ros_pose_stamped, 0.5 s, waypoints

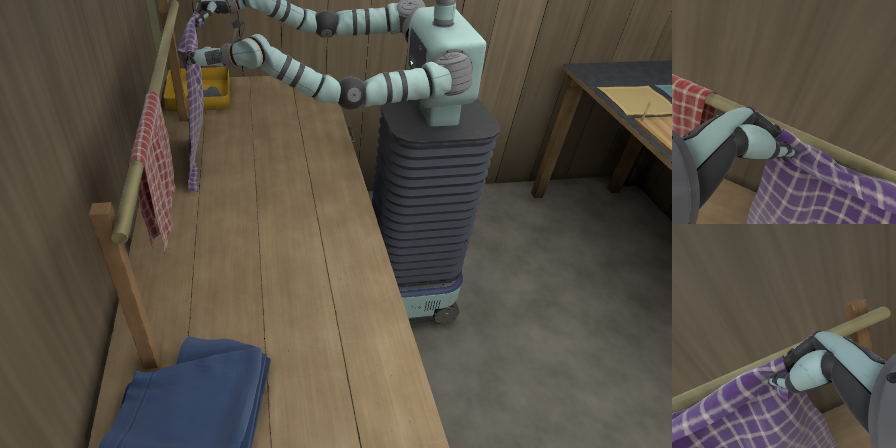R 786 -145 1271, 53 77 -36, 84 -55 5, 0, tips 14 31 105, 18 42 105, 4 36 104. L 787 130 1268, 51 -78 -37, -84 -53 -5, 0, tips 13 -39 105, 19 -43 106, 3 -38 105. Base. Camera 624 1588 1893, -14 -74 -66, -99 15 4
right_pose: {position: {x: 0.7861, y: -0.1449, z: 1.2712}, orientation: {x: -0.719, y: -0.406, z: -0.506, w: 0.249}}
right_gripper: {position: 0.0000}
right_thumb: {thumb_x: 0.0137, thumb_y: 0.0310, thumb_z: 0.1053}
right_index: {index_x: 0.0183, index_y: 0.0415, index_z: 0.1053}
right_middle: {middle_x: 0.0038, middle_y: 0.0364, middle_z: 0.1042}
left_pose: {position: {x: 0.7872, y: 0.1304, z: 1.2677}, orientation: {x: 0.718, y: -0.410, z: 0.502, w: 0.254}}
left_gripper: {position: 0.0000}
left_thumb: {thumb_x: 0.0129, thumb_y: -0.0385, thumb_z: 0.1048}
left_index: {index_x: 0.0190, index_y: -0.0428, index_z: 0.1058}
left_middle: {middle_x: 0.0032, middle_y: -0.0379, middle_z: 0.1053}
base: {forward: 0.0000, left: 0.0000, turn_left: 0.000}

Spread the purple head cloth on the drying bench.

right_pose: {position: {x: 0.7879, y: -0.1451, z: 1.3175}, orientation: {x: -0.722, y: -0.406, z: -0.502, w: 0.250}}
right_thumb: {thumb_x: 0.0182, thumb_y: 0.0700, thumb_z: 0.0816}
right_index: {index_x: 0.0144, index_y: 0.0170, index_z: 0.0907}
right_middle: {middle_x: 0.0046, middle_y: 0.0266, middle_z: 0.0973}
left_pose: {position: {x: 0.7880, y: 0.1306, z: 1.3140}, orientation: {x: 0.718, y: -0.410, z: 0.502, w: 0.253}}
left_thumb: {thumb_x: 0.0186, thumb_y: -0.0774, thumb_z: 0.0803}
left_index: {index_x: 0.0135, index_y: -0.0144, index_z: 0.0885}
left_middle: {middle_x: 0.0053, middle_y: -0.0244, middle_z: 0.0963}
base: {forward: 0.0000, left: 0.0001, turn_left: 0.000}
